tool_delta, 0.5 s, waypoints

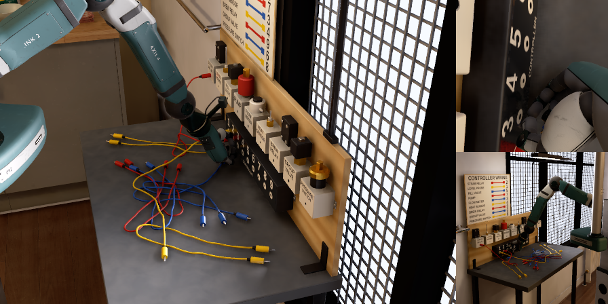R 14 754 1342, 50 40 77, 13 84 -52, 0, tips 18 39 106, 18 57 108, 6 43 74. Base. Camera 808, 0 50 87, 100 0 0

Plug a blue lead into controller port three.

R497501497501500499501t502510494i503488494m500500497 B500500500
